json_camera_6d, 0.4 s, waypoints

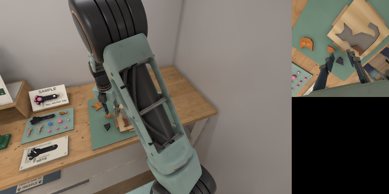R -185 83 734, 0 71 71, 97 16 -16, 51. Base. Camera 654, 0 -71 -71
{"arm": {"position": [-0.185, 0.083, 0.734], "rotation": [0.226, -0.688, 0.690, 0.974, 0.160, -0.159], "gripper": 0.051}, "base": [0.000, 0.000, 0.000]}

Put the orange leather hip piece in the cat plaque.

{"arm": {"position": [-0.223, 0.087, 0.759], "rotation": [0.493, -0.616, 0.614, 0.870, 0.352, -0.346], "gripper": 0.051}, "base": [0.000, 0.000, 0.000]}
